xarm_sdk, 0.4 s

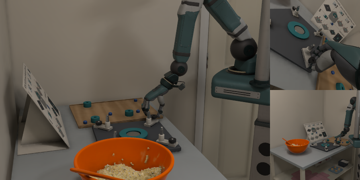R 365 268 51, 0 0 -100, 78 63 0, 23, tips 16 26 124, 24 65 125, 7 64 125. Base. Camera -313 1590 606, 48 -83 -28, -86 -50 0
arm.set_servo_cartesian([365.0, 268.3, 51.2, 180.0, -0.1, 129.0])
arm.set_gripper_position(201)
arm.move_thumb(16.0, 26.4, 124.0)
arm.move_index(24.4, 64.6, 125.4)
arm.move_middle(6.6, 63.6, 125.0)
base.move(0.0, 0.0, 0.0)

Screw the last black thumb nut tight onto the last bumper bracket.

arm.set_servo_cartesian([364.7, 268.1, 51.1, 180.0, 0.0, 129.0])
arm.set_gripper_position(0)
arm.move_thumb(16.5, 35.5, 121.4)
arm.move_index(23.3, 59.7, 123.8)
arm.move_middle(5.9, 59.2, 123.1)
